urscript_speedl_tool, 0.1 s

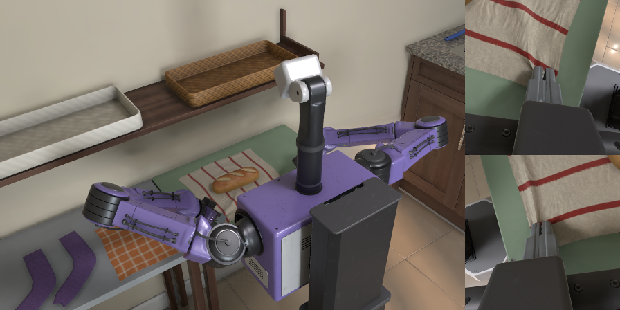R 134 1115 1308, -62 74 -25, -37 1 93, 1. L -108 1115 1163, 50 74 45, 67 0 -74, 2. Base. Camera 1135, -4 59 80, 100 6 0

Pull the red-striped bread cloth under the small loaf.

speedl(in_tool([0.115, 0.044, -0.101, 0.07, 0.24, 1.11]), a=5) # right
rq_move(247) # right
speedl(in_tool([0.121, -0.046, -0.100, -0.15, 0.26, -1.10]), a=5) # left
rq_move(245) # left
set_base([0.000, 0.000, 0.00])
